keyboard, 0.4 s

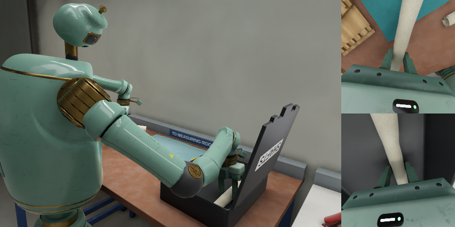R 234 484 762, 10 99 -9, 76 -13 -64, 39. L -239 383 1211, 0 100 0, 8 0 -100, 28. Base. Camera 509, 1 24 97, 100 -4 0

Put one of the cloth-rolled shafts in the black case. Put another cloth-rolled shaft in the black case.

R> a2 r14 w1 L> x10
